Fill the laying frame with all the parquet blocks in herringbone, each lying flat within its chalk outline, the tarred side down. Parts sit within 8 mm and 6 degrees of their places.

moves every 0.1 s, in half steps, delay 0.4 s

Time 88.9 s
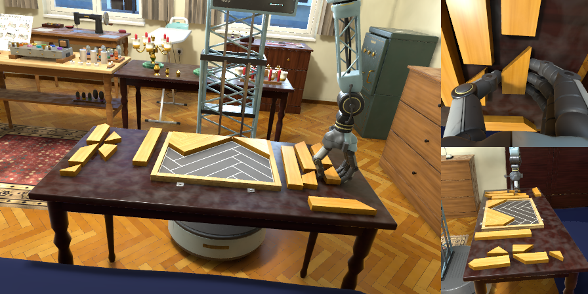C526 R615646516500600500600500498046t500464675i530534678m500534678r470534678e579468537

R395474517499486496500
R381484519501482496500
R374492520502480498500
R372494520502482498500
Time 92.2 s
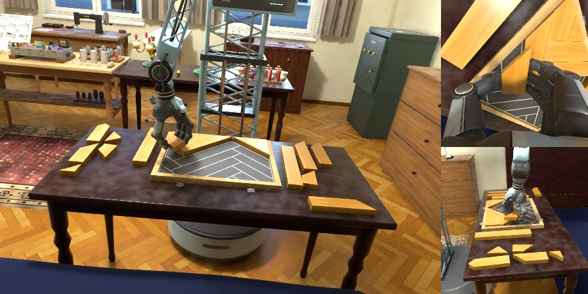C526 R466634534513598512572482567046t500464675i530534678m500534678r470534678e494456528

R498532502t500504500i500498500m500498500r500498500
R496520511t500499500i500501500m500501500r500501500
R496510511
R497506509i500501500m500501500r500501500
Rt500500499i500501500m500501500r500501500
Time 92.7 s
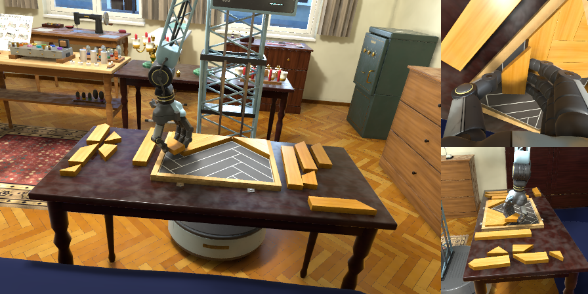C526 R466639533513598512572482567047t500464676i530534678m500534678r470534678e493460528

Rt500497500i500503500m500503500r500503500
Rt500497500
Ri500503500m500503500
R500498502
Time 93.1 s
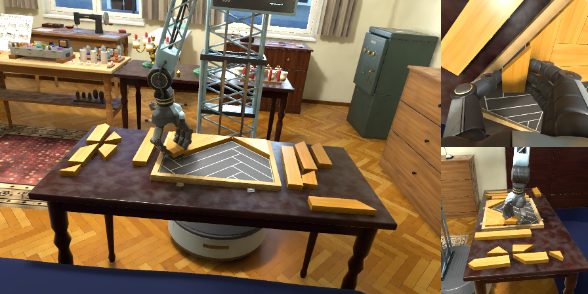C526 R465640535513598512572482567050t500462676i530535678m500535678r470536678e492461528

R498486500t500498500
R496472501
R491472506498504500500r500501500
R484480515498512502500t500500501
